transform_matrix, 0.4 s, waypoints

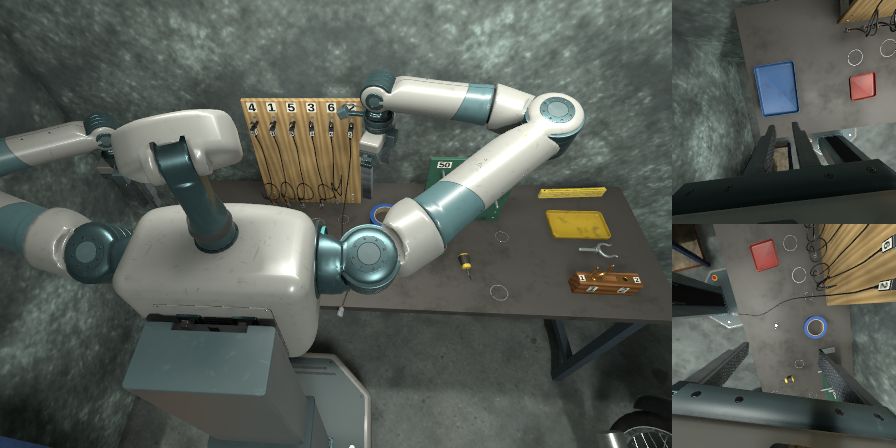R 444 -262 386, 1 -2 -100, 94 -35 1, 128. L 402 389 308, 0 0 -100, 0 -100 0, 30. Base. Camera -282 -230 1131, 60 7 -80, 6 -100 -5
right matrix: 0.349 0.937 0.005 0.444 0.937 -0.349 -0.022 -0.262 -0.019 0.013 -1.000 0.386; gripper: 0.128
left matrix: 1.000 -0.004 -0.001 0.402 -0.004 -1.000 -0.002 0.389 -0.001 0.002 -1.000 0.308; gripper: 0.030
base: 0.000 0.000 0.000

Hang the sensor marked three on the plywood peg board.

right matrix: 0.452 0.892 0.001 0.406 0.892 -0.452 -0.001 -0.337 0.000 0.001 -1.000 0.377
left matrix: 1.000 -0.004 -0.001 0.402 -0.004 -1.000 0.001 0.388 -0.001 -0.001 -1.000 0.308
